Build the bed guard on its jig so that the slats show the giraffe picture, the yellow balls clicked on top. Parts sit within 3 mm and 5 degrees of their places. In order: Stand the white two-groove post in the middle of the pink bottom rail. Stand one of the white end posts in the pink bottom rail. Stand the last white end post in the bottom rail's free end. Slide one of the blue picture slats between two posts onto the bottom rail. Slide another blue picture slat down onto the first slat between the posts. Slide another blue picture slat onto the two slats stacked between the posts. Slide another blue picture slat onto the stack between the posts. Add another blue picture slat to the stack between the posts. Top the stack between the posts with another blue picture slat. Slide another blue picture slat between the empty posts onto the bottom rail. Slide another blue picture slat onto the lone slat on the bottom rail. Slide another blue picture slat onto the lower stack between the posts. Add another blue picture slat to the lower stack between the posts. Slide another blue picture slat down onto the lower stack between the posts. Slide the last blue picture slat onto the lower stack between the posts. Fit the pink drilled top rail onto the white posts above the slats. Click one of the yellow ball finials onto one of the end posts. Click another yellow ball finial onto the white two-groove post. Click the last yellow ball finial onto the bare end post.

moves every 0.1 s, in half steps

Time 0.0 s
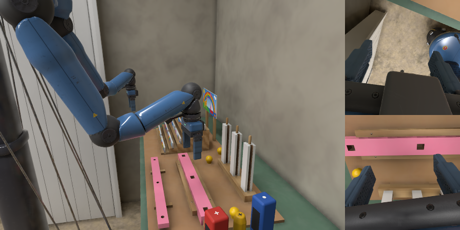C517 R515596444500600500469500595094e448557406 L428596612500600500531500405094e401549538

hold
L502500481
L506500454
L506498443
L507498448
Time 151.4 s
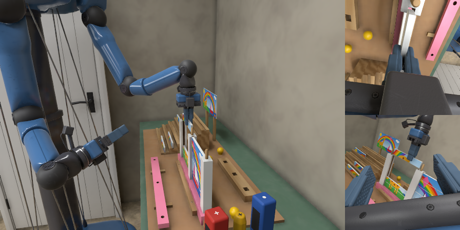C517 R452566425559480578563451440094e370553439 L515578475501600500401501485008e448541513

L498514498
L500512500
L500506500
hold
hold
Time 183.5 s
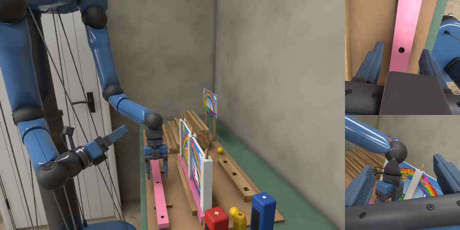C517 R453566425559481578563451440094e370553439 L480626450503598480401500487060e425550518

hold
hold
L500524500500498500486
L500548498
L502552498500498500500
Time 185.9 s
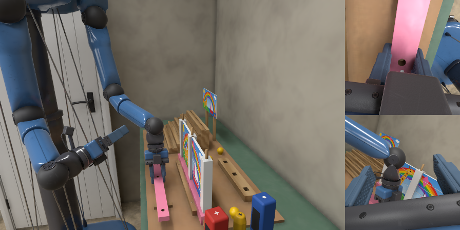C517 R453566425559481578563451440094e370553439 L481632450503598479401500486036e426549517

L532396506
L544386506
L552382506
L556380507
L555380508
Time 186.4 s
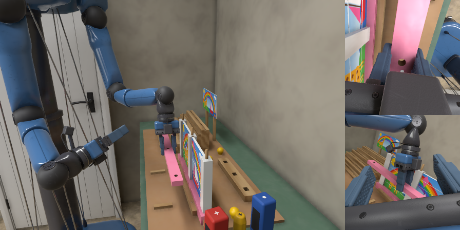C517 R453566425559481578563451440094e370553439 L494597452503598479401500486036e431548516

L553382508
L551390508
L538416507
L525444503
L515466501
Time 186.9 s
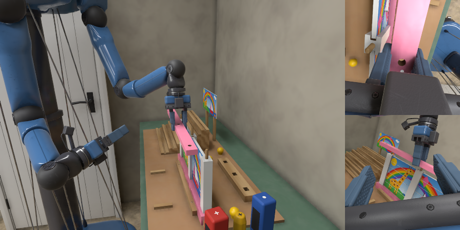C517 R453566425559481578563451440094e370553439 L504575454503598479401500486036e441543511

L508480500
hold
L500496500
hold
hold
L525498503
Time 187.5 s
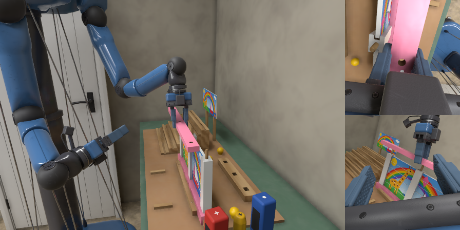C517 R453566425559481578563451440094e370553439 L506573454503598479401500486036e443543510

L548498507
L553498508
L546500507
L529504504
L511508504
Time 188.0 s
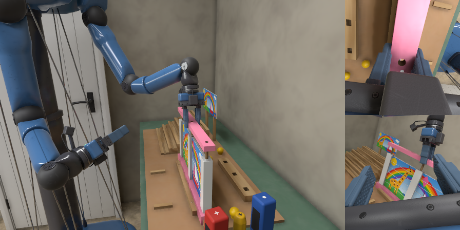C517 R453566425559481578563451440094e370553439 L517574455503598479401499486036e450538509

L500510502
L498510500
L498512500
L500512500
L500508500
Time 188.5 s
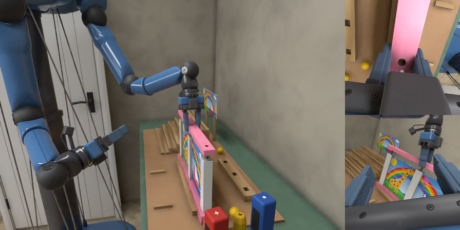C517 R453566425559481578563451440094e370553439 L517578456503598479401500486036e450539509

hold
hold
hold
hold
hold
L500496500
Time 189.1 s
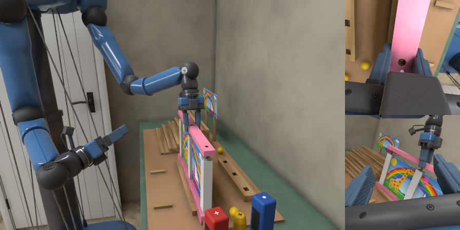C517 R453566425559481578563451440094e370553439 L517578456503598479401500486036e450539509

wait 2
L498498500
hold
L498500500
L500510500
L500522500
L498524500
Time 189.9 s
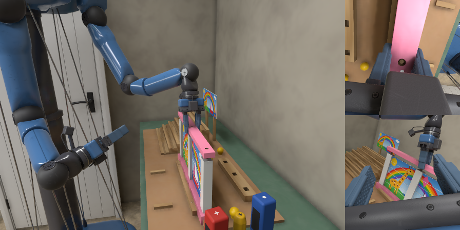C517 R453566425559481578563451440094e370553439 L517580455503598479401500486036e449539509

L498522500500500498525
L500512500
hold
hold
hold
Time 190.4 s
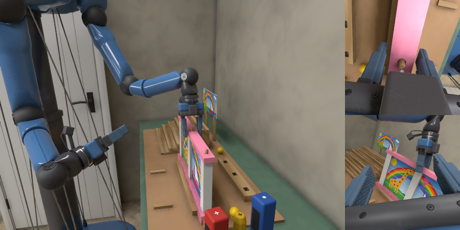C517 R453566425559481578563451440094e370553439 L517583455504598479401501486057e449540510

hold
hold
hold
hold
L499472504
L500444508500496500500
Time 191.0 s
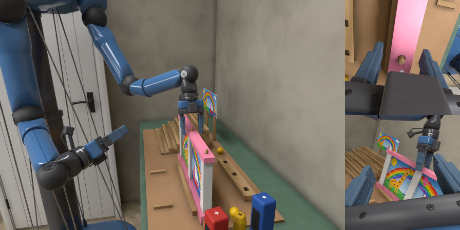C517 R453566425559481578563451440094e370553439 L517581456504598479401501486061e449540510

L508442521500480500500
L517458535500460502500
L526478548502442502500
L532494557502432502500
L532500559500428502500
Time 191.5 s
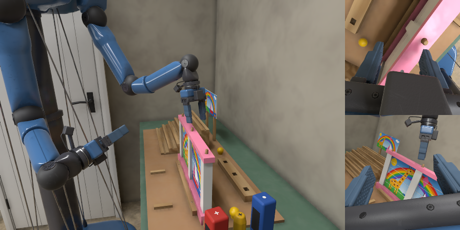C517 R453566425559481578563451440094e370553439 L523572468512598484420500440061e450540513

L532500561502426502500
L530500559502426502500
L530500557502428502500
L527500552502436502500
L521498543500448500500
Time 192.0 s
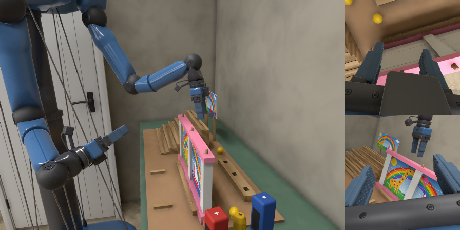C517 R453566425559481578563451440094e370553439 L531572483517598495473500404061e452540516

L511500524500470500500
L504500507
hold
hold
hold
B505499505
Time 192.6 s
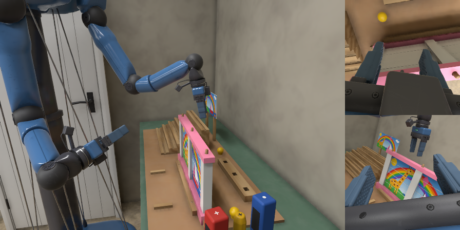C517 R453566425559481578563451440094e370553439 L532572486518598497481500402061e452540517

B513499513
B520498520
B522498521
B519498518
B511499510
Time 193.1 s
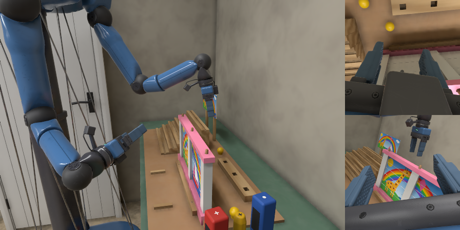C517 R468566427554481582568451445094e382553435 L543573492517598498488500401061e459540518

hold
hold
hold
L494496501
hold
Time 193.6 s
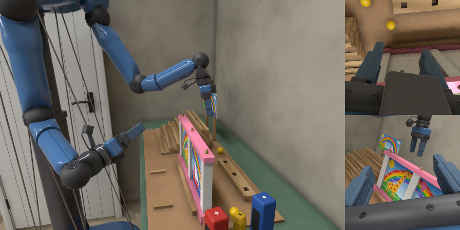C517 R465565428553480582567451445094e383553435 L540571493518598498488500401061e459540518

hold
hold
hold
hold
hold
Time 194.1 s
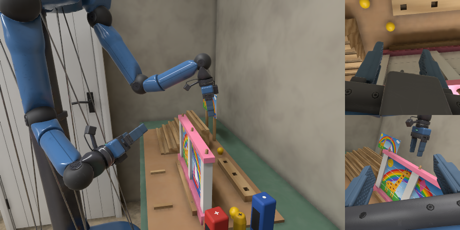C517 R467566427554481582567451445094e383553435 L542572492518598498488500401061e460540518

R498504500 L498502500
R502516500e500516500 L502518500e500516500
R504532499e500534500 L502534500e500534500
R502544500e500542500 L502546500e500544500
R500552500e502542498 L502552500e498542500
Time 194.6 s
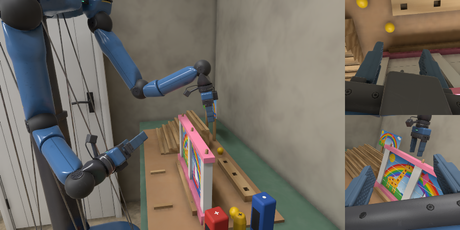C517 R467572427554481582567451445094e383559435 L542579492518598498488500401061e459546518

R498546500e502540498 L498546500e498542500
R498540500e500540500 L498538500e498540500
R498536500e500540500 L498534500e500540500
R500538500e500540500 L500538500e500540500
R500538500e500540500 L500540500e500540500
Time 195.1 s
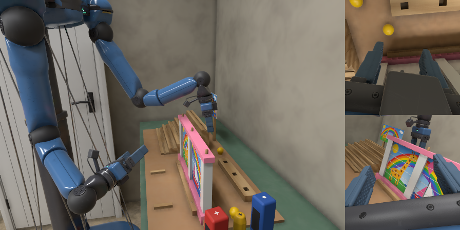C517 R466586427553480582567451445094e383570434 L542592493518598498488500401061e459557519

R500536500e500540500 L500536500e500540500
R500528500e498540502 L500526500e504538499
R500514500e498526502 L500512500e504524499
hold
hold
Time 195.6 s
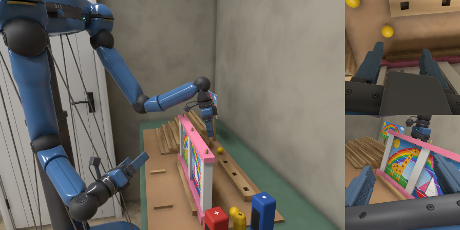C517 R466590427554481582567451445094e383578435 L542596492518598498488500401061e460565518

hold
hold
L509504525500500500487
L521506554
L530506579
L538508596
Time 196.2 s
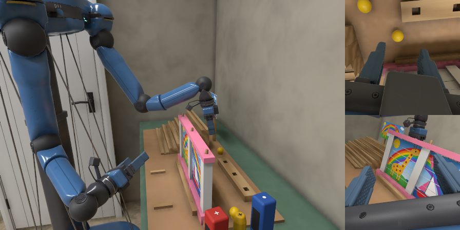C517 R466591427554480582567451445094e383578435 L546598503518598498488500401048e461564522

L541516602
L540528596
L538554574
L534580548
L527596523
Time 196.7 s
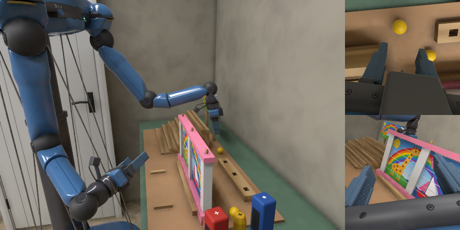C517 R466591427554481582567451445094e383578435 L556610525517598498488500401048e467561531

L519596504
L512576496
L507550495
L504522498
hold
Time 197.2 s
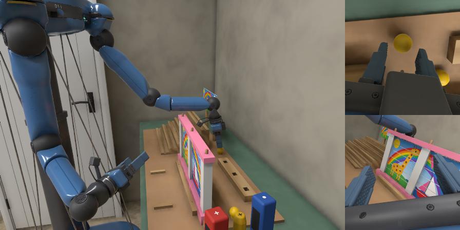C517 R467591427554481582567451445094e383578435 L560628526517598498488500401048e470559531

L498500498
hold
hold
hold
L502500500
L504500499
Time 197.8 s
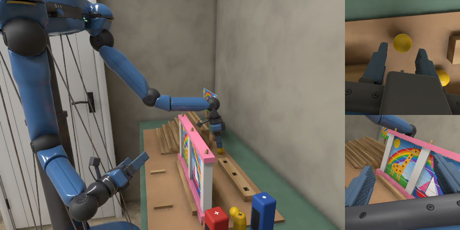C517 R466591427554481582567451445094e383578435 L560628526518598498488500401048e470559531

L502500500
hold
hold
hold
L502524500
L506546499500498500500
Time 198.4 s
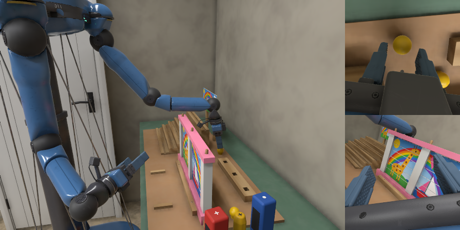C517 R466591427554481582567451445094e383578435 L560630526518598498488500401048e471558531

L508550499
L510540499
L504524499
hold
L500498500
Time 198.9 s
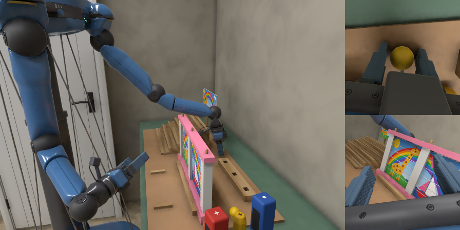C517 R467591427554481582567451445094e383578435 L562639526518598498489500401048e476554531

L500498500500500500460
L500500500500500500460
L500500500500500500460
hold
hold
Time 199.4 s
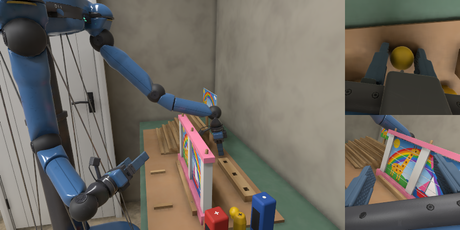C517 R466591427554481582567451445094e383578435 L562639526518598498489500401037e477554531

L500500500500500500464
hold
hold
hold
hold
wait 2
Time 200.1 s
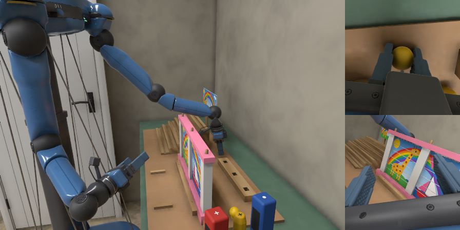C517 R466591427554481582567451445094e383578435 L562639526518598498489500401032e477553531

L494470501
L488438502500502500500
L488414502500508498500
L488398502501512494500
L490384501501520492500
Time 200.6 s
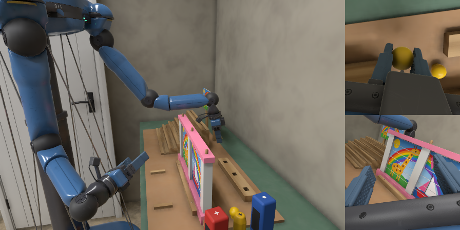C517 R466591427553481582567451445094e383578435 L559618526521598497482501402032e468561531

L490376499501526492500
L492372501503526490500
L492372499503526490500
L488374485501530492500
L484380466501534492500
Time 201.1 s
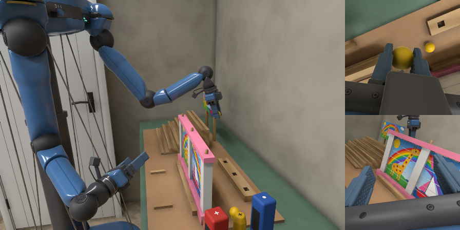C517 R466591427554481582567451445094e383578435 L557587525528596493459505409032e467562532

L477404434503534494500
L472430405504534498500
L467460385502534502500
L466486375503530506500
L466498373503528506500
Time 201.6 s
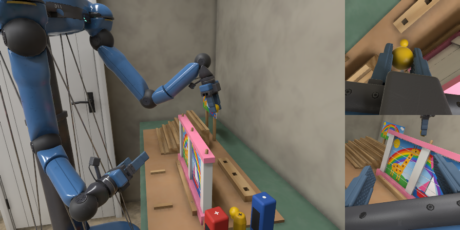C517 R466591427554481582567451445094e383578435 L548571495525596486431508428032e469559521

L466500375501528504500
L466500375501526504500
L466500375501526506500
L466500375501526506500
L466500375502526504500
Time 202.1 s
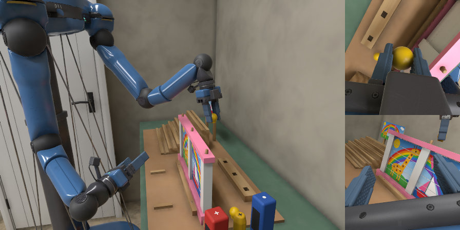C517 R466591427554481582567451445094e383578435 L539571460517597483415505448032e468555505

L466500375502528504500
L466500377501528504500
L466500377501526506500
L466498377503526506500
L469498381501526504500
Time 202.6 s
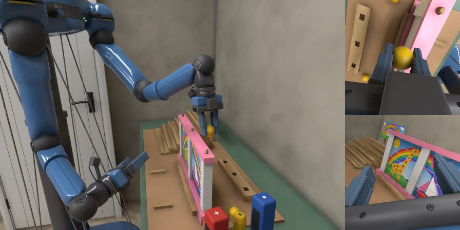C517 R466591427554481582567451445094e383578435 L529571425507598483404502472032e469543487

L470500389500524502500
L477500416500518502500
L485498445500512502500
L492498471
L498498484498504500500
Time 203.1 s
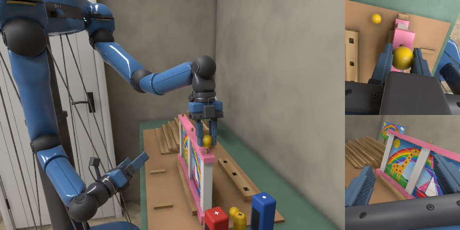C517 R466591427554480582567451445094e383578435 L524571408503598483401500484032e469530475

hold
hold
L500500500
hold
hold
L500506502
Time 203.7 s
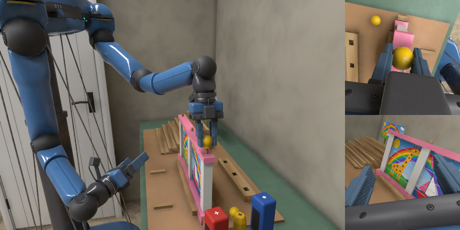C517 R466591427554481582567451445094e383578435 L524571407503598482401500485032e469529475

L500514502
L500518500
L500518500502500500500
L498522500
L498524500
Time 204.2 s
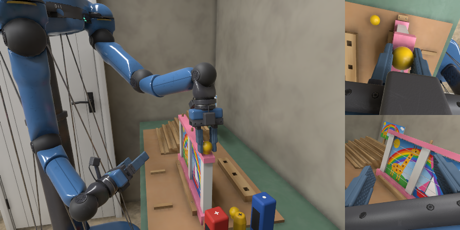C517 R466591427554481582567451445094e383578435 L524576407503598483401500485032e469530475

L498526500
L500530502
L500532502
L500530502
L498516502
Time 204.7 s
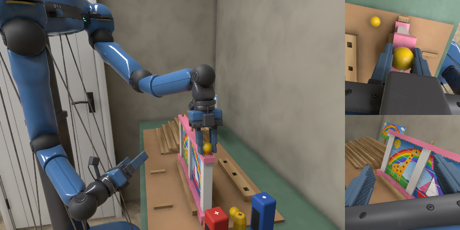C517 R466590427553481582567451445094e383578435 L524577407504598482401501485032e469530475

L498502502
L498498500
hold
hold
L498498502
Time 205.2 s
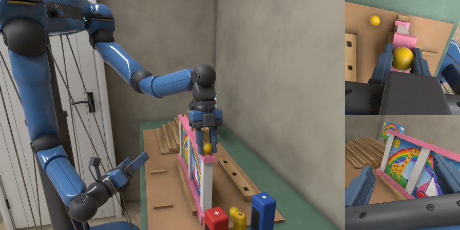C517 R466591427554481582567451445094e383578435 L524577407503598483401501485032e469530475

L498498502500500502500
L500498500
hold
L498498500500500500516
hold
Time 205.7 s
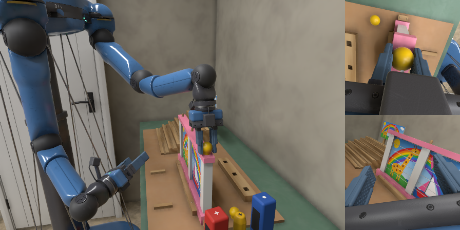C517 R467591427554481582567451445094e383578435 L524578407503599483401501485032e469530475

hold
hold
hold
hold
L500484502
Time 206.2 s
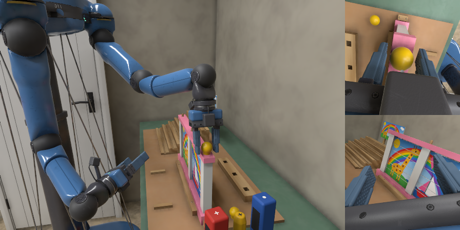C517 R466591427554481582567451445094e383578435 L524577407503599483401500485048e469530475

L499456504
L504440518499492504500
L515446538499476508500
L530464563498458512500
L543488585496442519500
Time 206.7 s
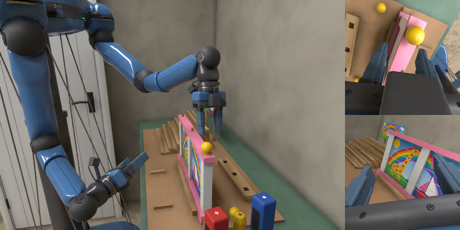C517 R466591427554480582567451445094e383578435 L529565417500598481408493462048e472531479

L549506599495432523500
L545516599495430525500
L534530596497430525500
L524542592499430524500
L513556589499428526500
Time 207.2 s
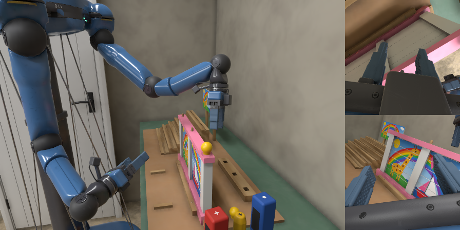C517 R466591427554481582567451445094e383578435 L539573444492596475456474414048e478540495

L507566588500428528500
L505574586500430528500
L505576586497432527500
L505576584497430527500
L503576584500430528500
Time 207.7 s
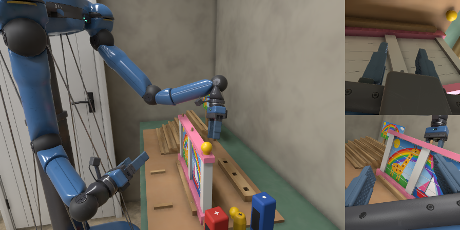C517 R466591427554481582567451445094e383578435 L540594468486593465528470409048e474552512

L503576584500430528500
L505574584499430526500
L505574584499430526500
L505576584500430528500
L507576586499432526500
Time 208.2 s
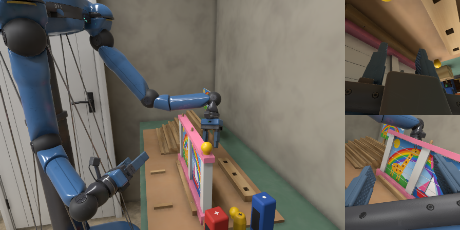C517 R466591427554481582567451445094e383578435 L541615492488589455585485449048e469559526

L507574584499432526500
L505564572499442522500
L505548554500456516500
L504528532499474510500
L502510512501490504500
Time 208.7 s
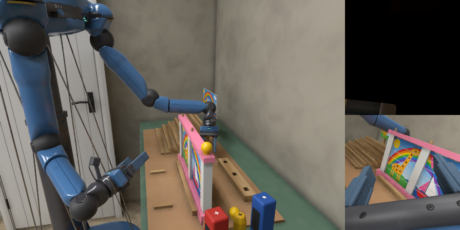C517 R466591427554481582567451445094e383578435 L543628507493586450599500488048e468561535

L500500502
hold
hold
L498520488
L497540476
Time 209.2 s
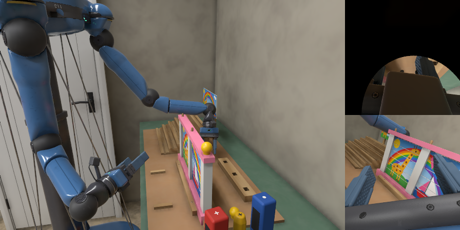C517 R466591427554481582567451445094e383578435 L542632505494587451599501488048e469560534

L497544474
L497538478
L498520486
hold
hold
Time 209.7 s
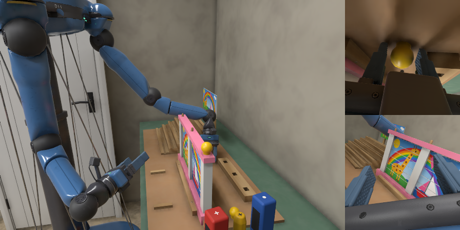C517 R467591427554481582567451445094e383578435 L542638501494587451599501488048e471558532

L498500502500500500460
L500500502500500500460
L500500500500500500460
hold
L500500500500500500460
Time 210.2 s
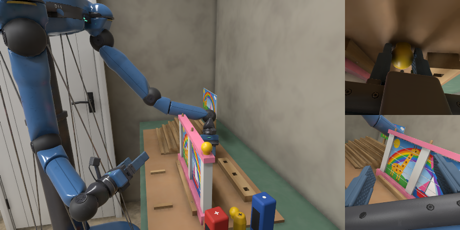C517 R466591427554481582567451445094e383578435 L542638501494587451599501488034e471558532

L500500500500500500490
L500500500500500500490
L500500500500500500490
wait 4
L502476514
L504448528500500498500
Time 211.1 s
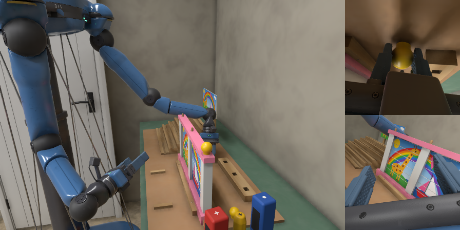C517 R467591427554481582567451445094e383578435 L542634504494587451599500489034e470559533

L504426532499496496500
L504410532499494494500
L506396531497490490500
L508384529496488488500
L508380527496486486500
